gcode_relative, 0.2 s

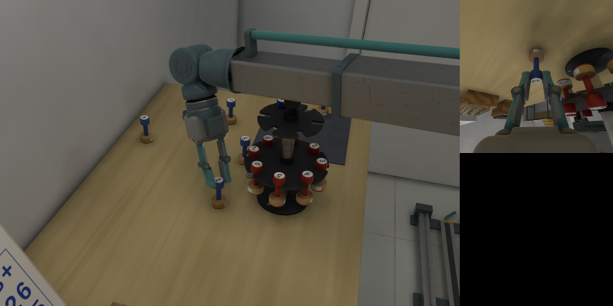R 741 -155 67, -30 30 -91, -71 -71 0, 21. Base. Camera 526 562 664, 21 -79 -58, -96 -27 1

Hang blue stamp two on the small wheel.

G91 G1 X-2.0 Y-13.0 Z17.4 A0.1 B0.0 C-1.8 S11.5
